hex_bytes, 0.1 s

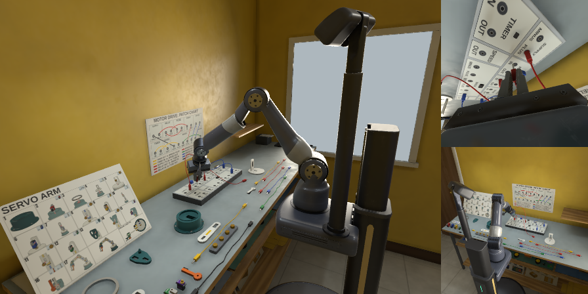R -137 512 1220, -17 88 45, -94 -1 -35, 11. Base. Camera 606, -1 27 96, 100 3 0

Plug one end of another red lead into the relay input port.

7DD80085D7D07937C7FFF800800800
